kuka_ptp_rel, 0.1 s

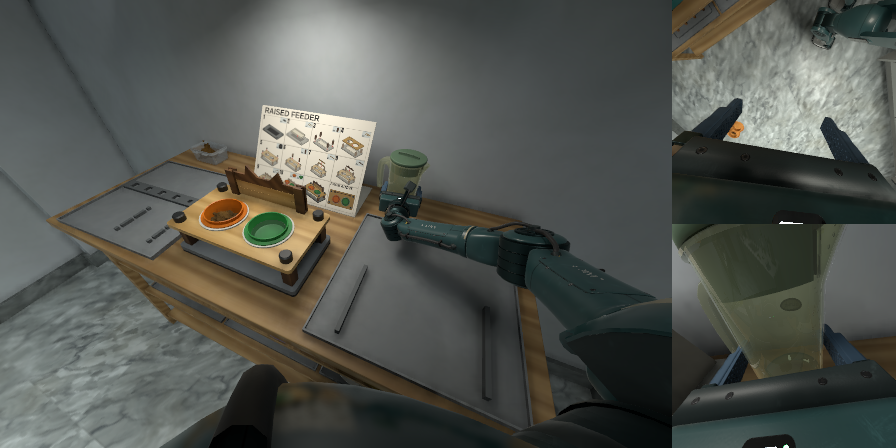R joints 57 35 -84 57 -29 -59 -62, 703 -407 86, 84 -53 -5, -53 -85 1, 93. L joints 105 104 -77 131 106 -112 130, 243 414 273, 1 0 -100, -98 -18 -1, 110. Torso joints 397. Base. Head -15 42. Camera 110 -22 532, 72 -20 -67, -26 -96 0

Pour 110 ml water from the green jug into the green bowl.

R: PTP_REL {A1 -0.04, A2 -0.09, A3 -0.02, A4 -0.18, A5 0.02, A6 0.11, A7 -0.02}
R: GRIP(106.5)
